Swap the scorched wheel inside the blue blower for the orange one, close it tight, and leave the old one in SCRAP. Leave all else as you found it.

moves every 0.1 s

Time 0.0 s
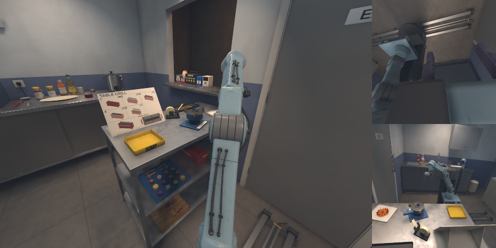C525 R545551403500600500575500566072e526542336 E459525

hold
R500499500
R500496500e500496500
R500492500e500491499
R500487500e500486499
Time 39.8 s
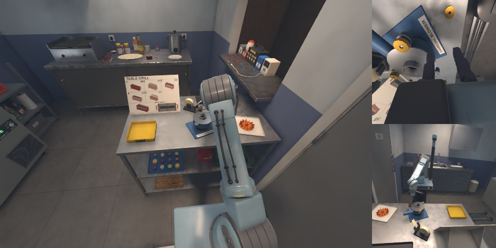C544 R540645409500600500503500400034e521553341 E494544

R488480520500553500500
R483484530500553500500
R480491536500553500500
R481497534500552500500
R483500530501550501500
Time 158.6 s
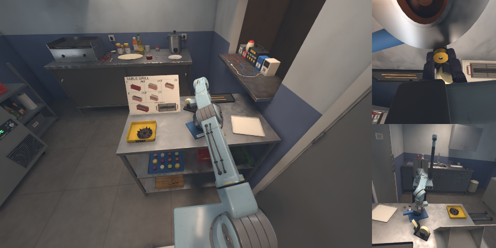C544 R520652444500600500404500472024e522596362 E494544

R501500498500526501500
R500500499500516500500
R500500500500508500500
R500500500
hold
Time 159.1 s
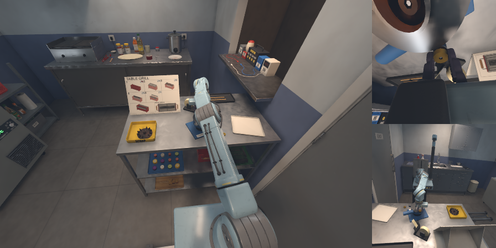C544 R520652443500600500400500492024e520594362 E494544

hold
R500500500500507500500
R500500499500514500500
R500500499500517500500
R500500499500516500500
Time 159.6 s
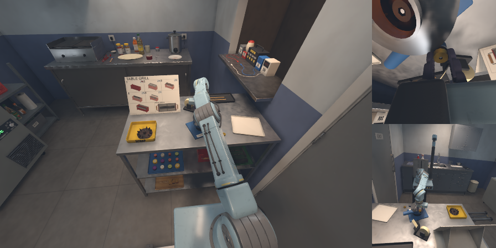C544 R520652443500600500401500511024e519594362 E494544

R500500499500510500500
hold
R500500500500502500500
hold
R500500500500501500510
hold
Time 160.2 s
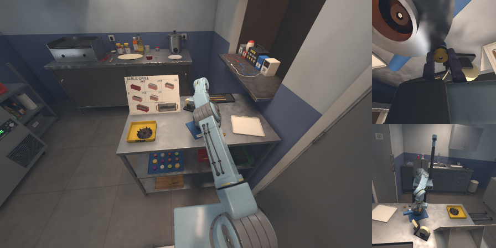C544 R520652442500600500401500517024e519593361 E494544

hold
hold
R500498500
R501487500500494500500
R504476498500485500500
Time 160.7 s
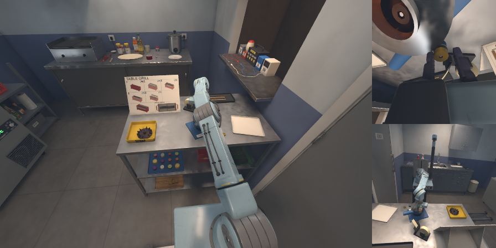C544 R520650442500600500401500514034e519592361 E494544

R512477490500473500500
R519485483500464500500
R524489478500456500500
R527493476500453500500
R527495476500450499500
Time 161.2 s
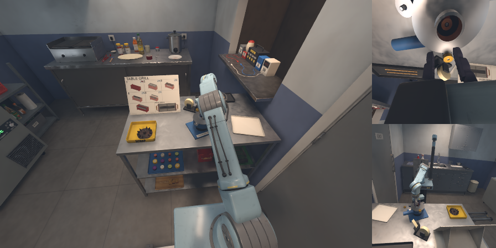C544 R531642433500600500416500446034e522572354 E494544

R525495477500450499500
R528496475499450499500
R531498473499454500500
R528507475499454500500
R524517478500453500500
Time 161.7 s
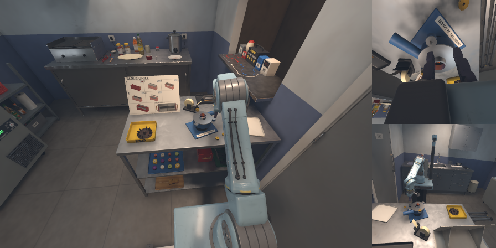C544 R546641419500600500492500400034e534557346 E494544

R519524483500452499500
R516526486500452499500
R514529487499451499500
R514532487499451500500
R515533487500451500500
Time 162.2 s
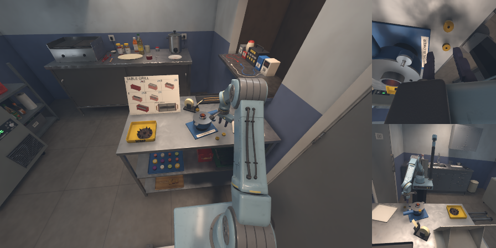C544 R555657411500600500576500435034e548557345 E494544

R514531488500455500500
R509528491500467499500
R505523496500483500500
R501514499500494500500
hold
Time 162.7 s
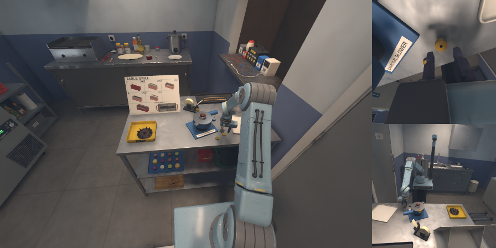C544 R559670407500600500598500480034e556562348 E494544

hold
R500500500
hold
hold
R500503500500504500500
R500507501500507500500
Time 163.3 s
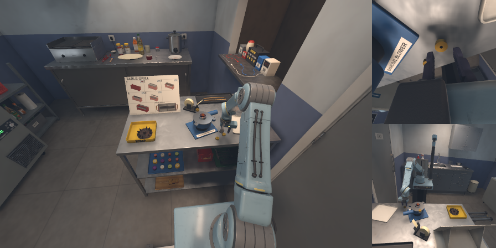C544 R559671407500600500597500477034e556563348 E494544

R500510501500508500500
R500511501500508500500
R500513500500505500500
R500514500500502500484
R501509500
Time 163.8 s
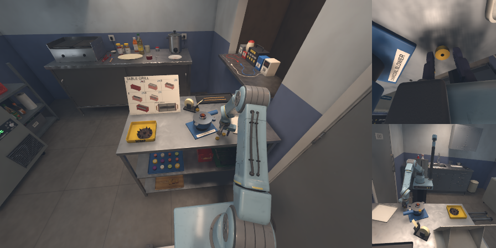C544 R559677407500600500594500467031e555567351 E494544

R502502499
R502500499
hold
R500500500500500500493
R500500500500500500504
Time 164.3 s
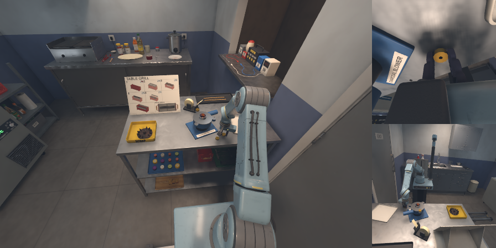C544 R560678407500600500594500467024e555567351 E494544

hold
hold
hold
hold
R500486500
R500471500500497500500e503483489
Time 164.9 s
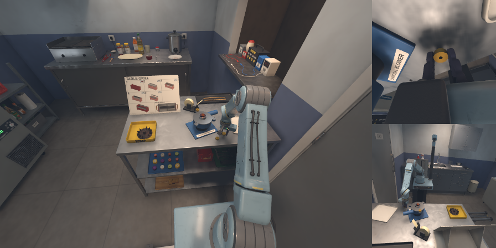C544 R560674407500600500595500468024e555566350 E494544

R498467502500481500500
R497474504500463500500
R496477505500454500500
R496477505500451500500
R495477506500449500500
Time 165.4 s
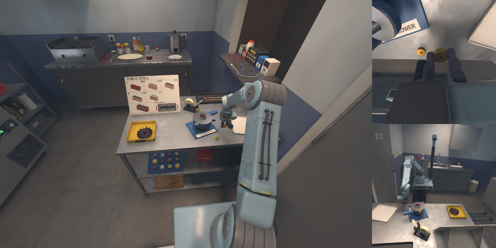C544 R558659409500600500591500542024e561559345 E494544

R495480505500450500500
R495479505500449500500
R496479505500448499500
R495481505500450500500
R495483506500449500500
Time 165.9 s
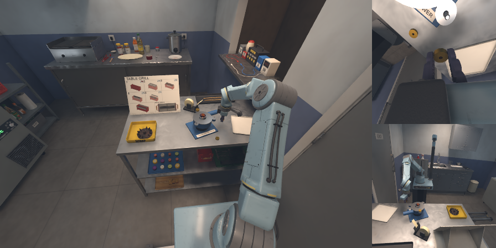C544 R555648412500600500517500599024e566558342 E494544

R496485506500448500500
R495486506500450500500
R491486509500451500500
R488485513500451500500e508512506
R487490515500453500500e508517509
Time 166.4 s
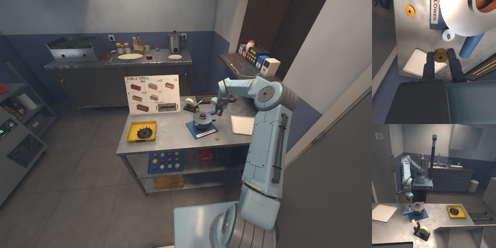C544 R550640418500600500430500571024e570561342 E494544

R489497514500457500500e501516511
R490504510500469500500e498513510
R494509506500483500500
R498507502500493500500
hold
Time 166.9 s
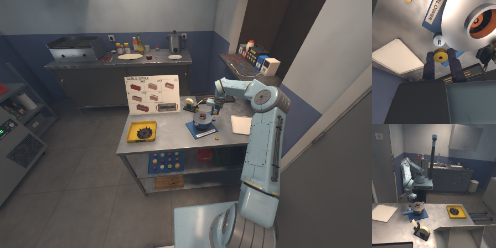C544 R547643421500600500408500538024e570567346 E494544

hold
hold
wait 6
R500502500
R500504500
R500506500
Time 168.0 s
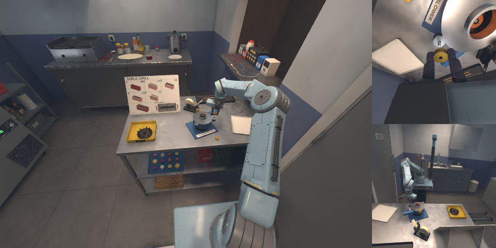C544 R547644421500600500408500538024e570567347 E494544

R500506499
R500506499
R501505500
R500505500
R500505500
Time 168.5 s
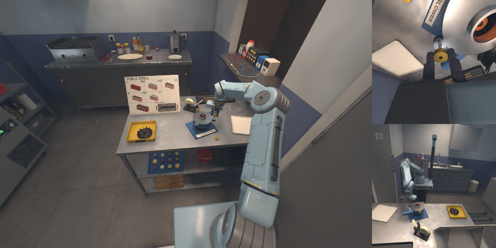C544 R547647421500600500408500538024e570568347 E494544

R500505500
R500506500
R500505500
R500505500
R500505500
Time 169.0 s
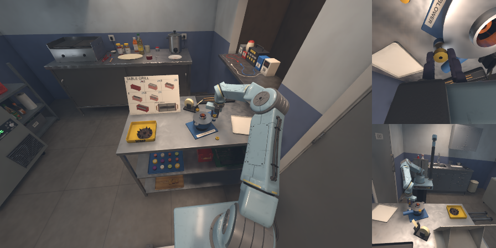C544 R547650421500600500408500539024e571570348 E494544

R500505500
R500503500
hold
hold
R500501499500514500500
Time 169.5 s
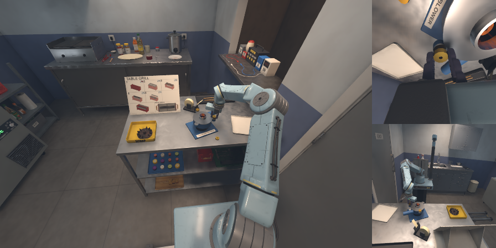C544 R547651421500600500409500541024e571570348 E494544

R499501498500529500500
R498501497500539500500e487490499
R497501497500546500500
R496501498500550500500
R496501499500550500500
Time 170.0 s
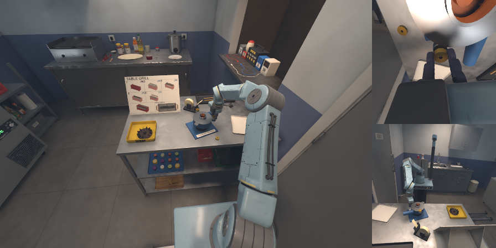C544 R545651420500600500467500595024e565566348 E494544

R495501500501551500500
R495501501501553500500
R495501502501553501500
R496501503500553501500
R496501503500553500500
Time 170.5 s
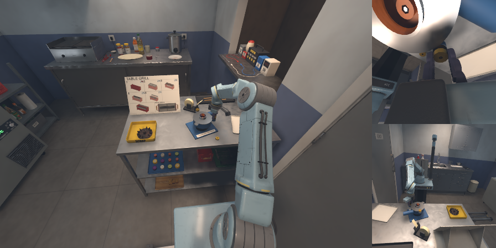C544 R542651420500600500562500579024e557563348 E494544

R497501504500554500500
R498501505500555500500
R499501505500556500500
R500501505500556500500
R501501505500556500500e488503503
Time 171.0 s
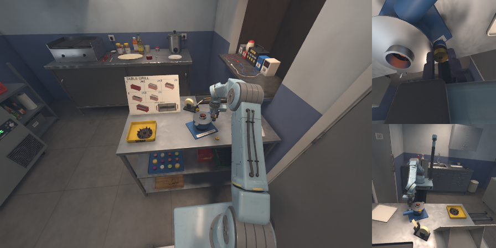C544 R541651423500600500599500486024e547563350 E494544

R502501505500555501500
R503501505500556501500
R504501504500555500500
R505501503500555500500
R505501502500554501500
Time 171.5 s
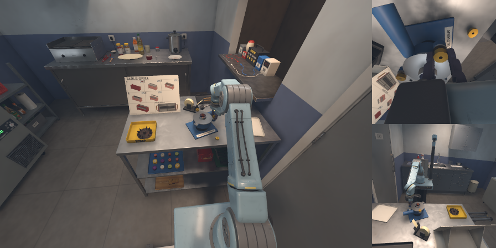C544 R543651425500600500537500407024e540565351 E494544

R505501501500555501500
R505501500501555500500
R505501499501556500500
R505501498500556501500
R504501497500555501500
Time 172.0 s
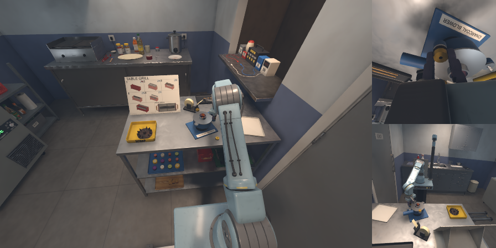C544 R546651425500600500438500422024e532566352 E494544

R503501496500556500500
R502501495500555500500
R501501495500554500500e486501499
R500501495500555500500
R499501495500555500500
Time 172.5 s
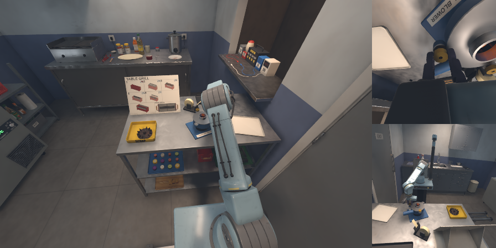C544 R547651422500600500401500515024e524567352 E494544

R498501495500555500500
R498501496500549500500
R498502497500536500500e476515502
R499502498500526500500e468526504
R499502499500517500500e472526504
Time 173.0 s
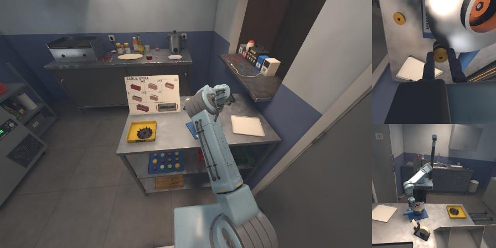C544 R546651420499600500437500577024e511574352 E494544

R500501500500508499500
hold
hold
R500501501500499500510
hold
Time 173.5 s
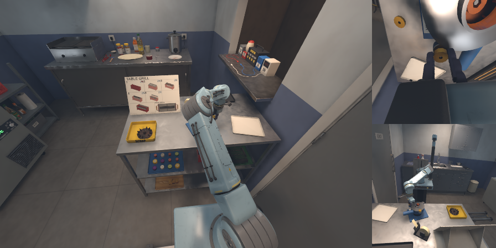C544 R546651420500600500440500580028e507578353 E494544

hold
R500501500
R500501500500498500500
R502501500500492500500e498503500
R503501500500483500500e499504501
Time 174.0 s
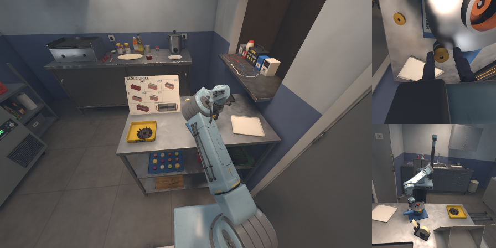C544 R547651420500600500433500574034e507578353 E494544

R504501501500470500500
R504499504500458500500
R504499506500451500500
R502500507500446499500
R500500507500446499500
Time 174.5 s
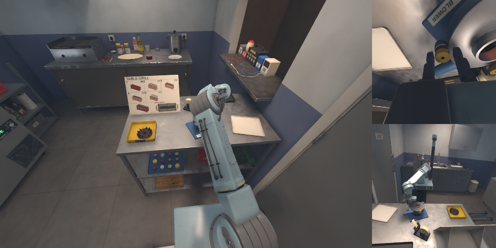C544 R548652423500600500400500497034e514574353 E494544

R499499507500446500500
R498500507500445500500
R496500506500445500500
R494499505500446500500
R494500504500445500500
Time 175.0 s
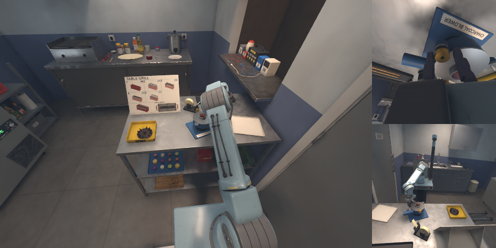C544 R546651426500600500452500412034e524570353 E494544

R493500503500446500500
R492500501500445500500
R493500499500445499500
R493500498500445499500
R493500497500444499500
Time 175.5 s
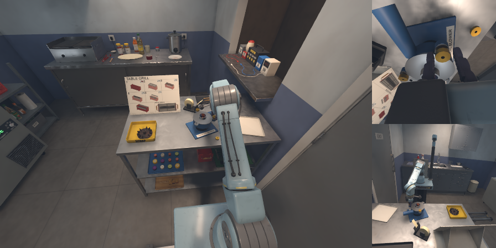C544 R542651426500600501552500415034e531567352 E494544

R495500495499445500500
R496500494499445500500
R497500493500446500500
R498500493500444499500
R500500493500445499500
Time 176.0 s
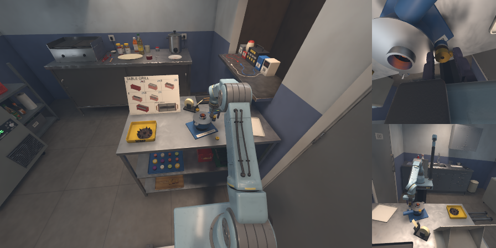C544 R541651422500600500600500504034e538563350 E494544

R501500493500446500500
R502500493500446500500
R504500494500445500500
R505500495500445500500
R507500496500445500500
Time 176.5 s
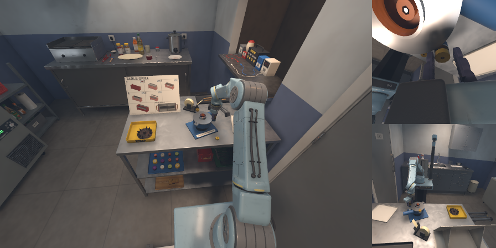C544 R542651419500600500547500588034e548561348 E494544

R507500497500446500500
R507500499500447500500
R507500500500449500500
R506500501500457500500
R504500501500470500485
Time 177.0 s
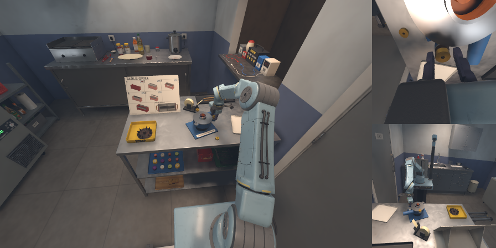C544 R546651419500600500460500591034e558562347 E494544

R501500502500483500500
R499500503
hold
R499500500500502500500
R499500499500513500492
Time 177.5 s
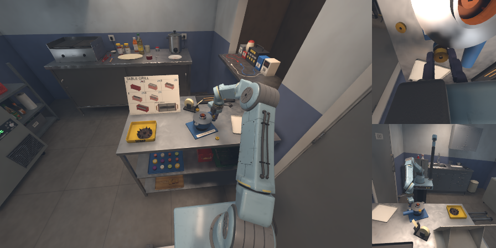C544 R546651420500600500454500589024e559563348 E494544

R497500499500526500500
R496500499500539500504
R495500499500550500500
R494500501500554500500
R494500502500555500500
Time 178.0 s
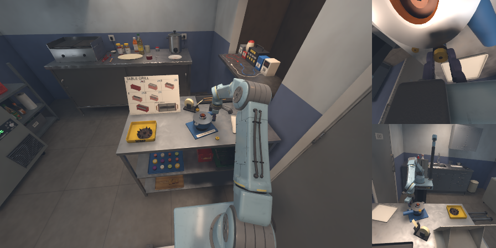C544 R543651420500600500536500593024e552561348 E494544

R495500503500555500500
R496500504500556500500
R497500505500556500500
R497500506500557500500
R499500506500557500500
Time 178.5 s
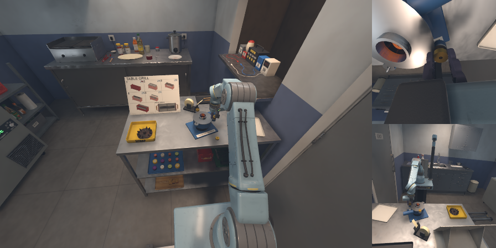C544 R541651422500600500599500512024e541562349 E494544

R500500506500557501500
R501500506500556501500
R503500506500557500500
R504500505500557500500
R505500504501556500500
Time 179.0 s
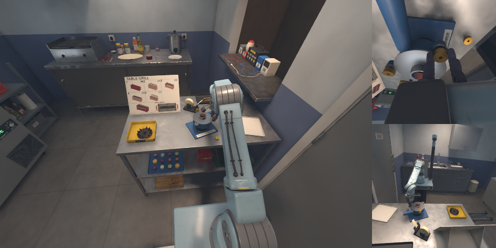C544 R543651425500600500557500418024e532566351 E494544

R505500503501557500500
R506501502500557501500
R506501500500557501500
R506501499500556500500
R506501498500558500500
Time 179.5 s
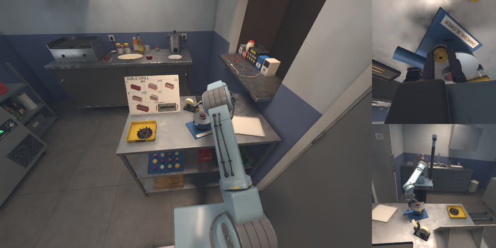C544 R546651425500600500454500411024e525569353 E494544

R505501497500557500500
R504501496500556500500
R503501495500557500500
R502501494500556500500
R501501494500556500500
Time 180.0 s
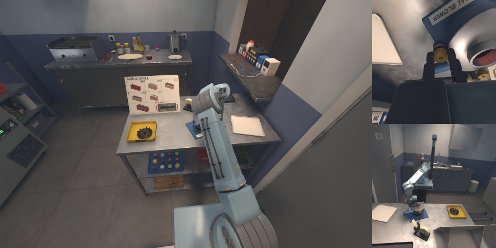C544 R547651423500600500400500499024e516573353 E494544

R499501494500557500500
R498501494500557500500
R497501495500550500500
R498501497500539500500e481518501
R498501498500524500500
